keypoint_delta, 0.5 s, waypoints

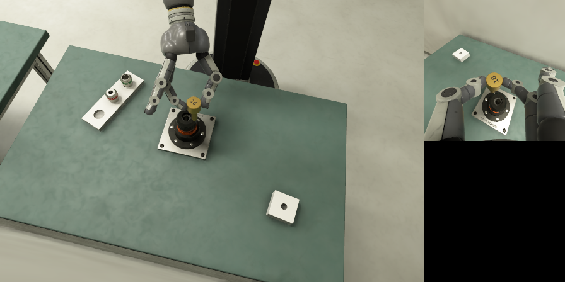R -19 555 346, 15 57 -81, -98 -1 -19, 29, tips 0 -28 175, 30 103 173, 0 24 177, -30 101 174. Camera 765, 4 92 40, 100 -5 0

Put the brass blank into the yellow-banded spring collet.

R480520521478500494506501502t500514496i500505496m500480493r500500500
